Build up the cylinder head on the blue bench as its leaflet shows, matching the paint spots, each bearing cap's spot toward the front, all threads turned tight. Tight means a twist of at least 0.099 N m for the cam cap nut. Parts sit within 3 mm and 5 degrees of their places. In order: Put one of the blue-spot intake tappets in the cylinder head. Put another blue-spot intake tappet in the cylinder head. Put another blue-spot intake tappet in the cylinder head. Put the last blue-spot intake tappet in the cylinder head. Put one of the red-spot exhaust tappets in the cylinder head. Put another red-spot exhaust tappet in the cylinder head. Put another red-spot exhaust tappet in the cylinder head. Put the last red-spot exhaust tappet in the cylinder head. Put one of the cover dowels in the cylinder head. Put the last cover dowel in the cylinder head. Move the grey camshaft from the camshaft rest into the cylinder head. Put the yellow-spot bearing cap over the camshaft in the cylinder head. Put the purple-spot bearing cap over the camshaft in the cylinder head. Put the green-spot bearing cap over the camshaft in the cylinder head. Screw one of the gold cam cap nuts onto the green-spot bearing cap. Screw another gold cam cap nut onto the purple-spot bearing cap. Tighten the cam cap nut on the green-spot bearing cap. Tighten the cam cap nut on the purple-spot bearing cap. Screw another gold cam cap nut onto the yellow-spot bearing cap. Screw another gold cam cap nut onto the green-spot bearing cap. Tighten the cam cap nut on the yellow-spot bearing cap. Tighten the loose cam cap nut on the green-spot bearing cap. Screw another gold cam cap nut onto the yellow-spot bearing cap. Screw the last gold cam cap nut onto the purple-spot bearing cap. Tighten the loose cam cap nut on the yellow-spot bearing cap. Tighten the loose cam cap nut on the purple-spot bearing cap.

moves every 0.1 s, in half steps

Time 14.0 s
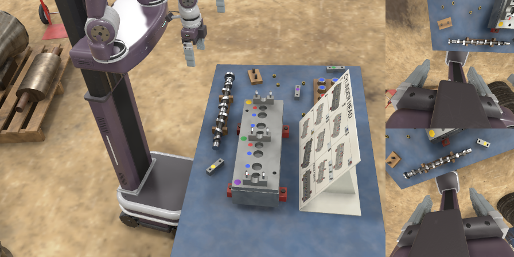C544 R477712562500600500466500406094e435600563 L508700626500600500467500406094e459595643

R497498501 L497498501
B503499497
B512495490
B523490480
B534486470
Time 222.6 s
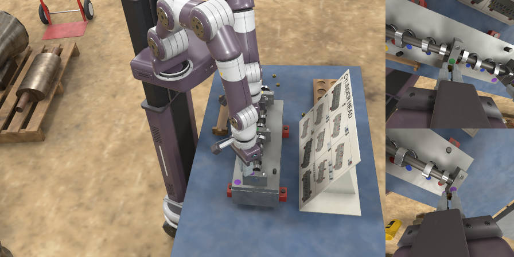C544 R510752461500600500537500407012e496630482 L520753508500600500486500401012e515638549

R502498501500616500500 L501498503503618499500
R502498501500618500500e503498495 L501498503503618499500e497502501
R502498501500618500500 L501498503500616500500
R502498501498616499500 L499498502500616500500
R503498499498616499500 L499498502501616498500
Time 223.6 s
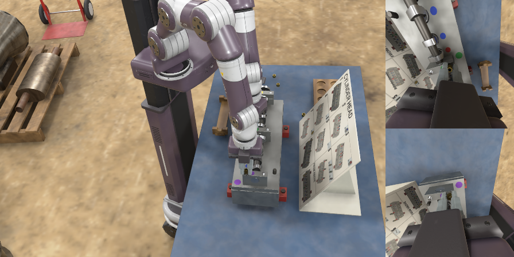C544 R511752461500600501404500529012e496630482 L520753508500600500431500573012e515638549

R500498500498616499500 L499498502500616500500
R498498499498616499500 L499498502500618500500
R498498499500616500500 L499498502500618500500
R498498499500614500500 L499498502500612500500
R498498499498592499500 L499498502500592500500
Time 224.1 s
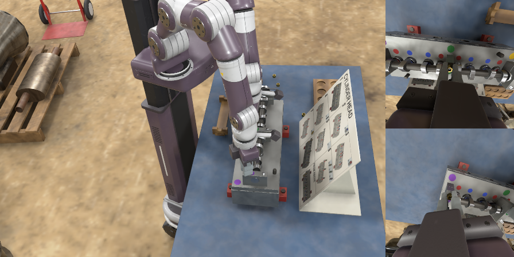C544 R511752461500600501484499599012e496630482 L520753508500600500535500594012e515638549

R497498501497566501500 L499498502500566500500
R497498501499544502500 L499498502500542500500
R497498501500526500510 L499498502500526500510
R497498501500512500500 L499498502500512500500
hold
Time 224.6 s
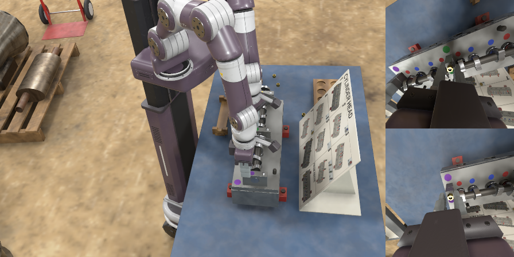C544 R511752460500600500522500597022e496630482 L520753508500600500568500574022e515638549

L500498504500500500500
R502496505500492500500 L500498504500492500500
R500496504500450500500 L500498504500450500500
R499498502498406499500 L500498504500406500500
R499498502498386499500 L499498502498386499500
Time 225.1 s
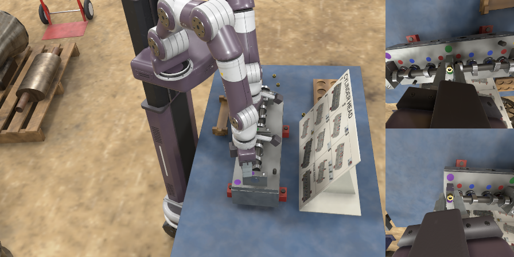C544 R511752461500600500485500599022e496630482 L520753508500600500536500593022e515638549

R499498502499382502500 L499498502498384499500
R499498502499384502500 L498500504500384500500
R500498504500384500500 L500500504500382500500
R500498504500384500500 L501498503498382499500
R498498504500384500500 L499496502498384499500
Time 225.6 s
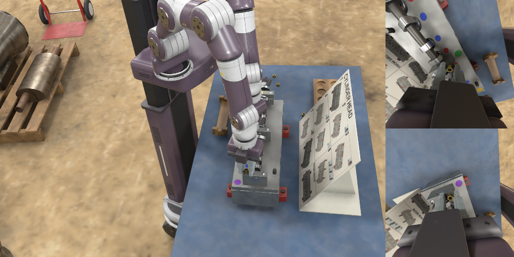C544 R511752461500600500404500530022e496630482 L520753508501600500431501573022e515638549

R499498502500382500500 L498498504499384502500
R499498502500382500500 L498498504499384502500
R498498504499384502500 L501498503500384500500
R498498504499384502500 L499498502498384499500
R501498503500384500500 L498498504498384499500
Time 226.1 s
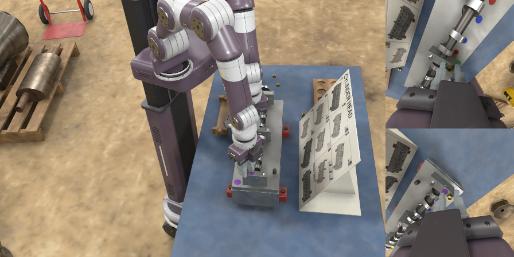C544 R511752461500600500432500427022e496630482 L520753508501600500405501470022e515638549

R501498503500384500500 L498498504500384500500
R498498504500384500500 L499498502500382500500
R498498504500384500500 L501498503498382499500
R499498502498382499500 L501498503497384501500
R499498502497382501500 L498498504497384501500
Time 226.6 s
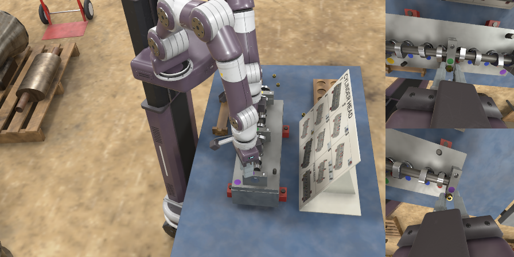C544 R511752461500600501537500407022e496630482 L520753508500600500486500401022e515638549

R498498504499384502500 L498498504498384499500
R500496504500384500500 L499498502498384499500
R501498503500384500500 L499498502500384500500
R499498502498386499500 L500498504500386500500
R499498502498400499500 L501498503498400499500
